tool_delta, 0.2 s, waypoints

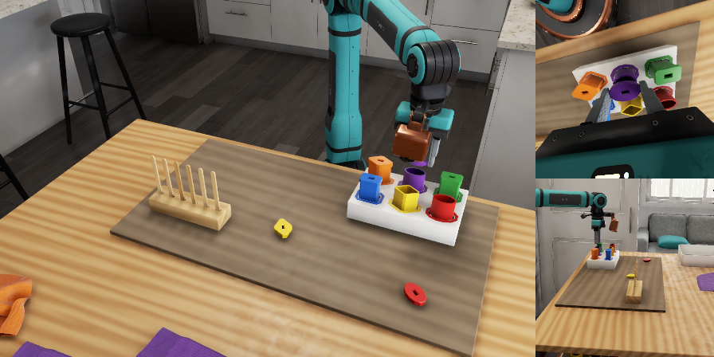R 311 638 940, 0 100 0, 90 0 -44, 50. Camera 1652, -2 59 81, 100 4 0

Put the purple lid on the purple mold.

R500501503500500500490
